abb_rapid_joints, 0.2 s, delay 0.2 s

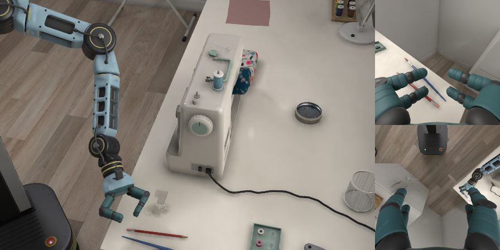R joints 138 -4 -104 61 140 -100 -26, 406 71 525, 0 0 -100, 0 100 0, 112, tips 19 -66 131, 19 66 131, -19 66 131, -19 -66 131. L joints 49 60 -91 85 -42 -24 -142, 609 328 88, 90 -12 -42, -11 -99 5, 31, tips 19 23 109, 19 -23 109, -19 -23 109, -19 23 109. Torso joints 738. Camera 1254 137 1073, -62 36 -70, 52 86 -2
T_ROB_R: MoveAbsJ [137.9,-4.3,-103.6,61.2,139.6,-99.9,-26.1], vmax, fine, tool0;
T_ROB_R: g_MoveTo 111.7;
T_ROB_R: Set_thumb [18.6,-65.8,131.2];
T_ROB_R: Set_index [18.6,65.7,131.2];
T_ROB_R: Set_middle [-18.6,65.7,131.2];
T_ROB_R: Set_ring [-18.6,-65.7,131.2];
T_ROB_L: MoveAbsJ [49.4,59.9,-90.5,85.4,-42.3,-24.3,-142.2], vmax, fine, tool0;
T_ROB_L: g_MoveTo 30.8;
T_ROB_L: Set_thumb [18.6,23.5,109.2];
T_ROB_L: Set_index [18.6,-23.5,109.2];
T_ROB_L: Set_middle [-18.6,-23.4,108.8];
T_ROB_L: Set_ring [-18.6,23.4,108.6];
Set_torso [738.1];

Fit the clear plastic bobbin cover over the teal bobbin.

T_ROB_L: MoveAbsJ [36.6,59.6,-83.5,96.0,-24.6,-65.2,-145.3], vmax, fine, tool0;
T_ROB_L: g_MoveTo 31.3;
T_ROB_L: Set_thumb [18.6,24.1,109.2];
T_ROB_L: Set_index [18.6,-23.9,108.8];
T_ROB_L: Set_middle [-18.6,-22.8,108.6];
T_ROB_L: Set_ring [-18.6,22.7,108.4];
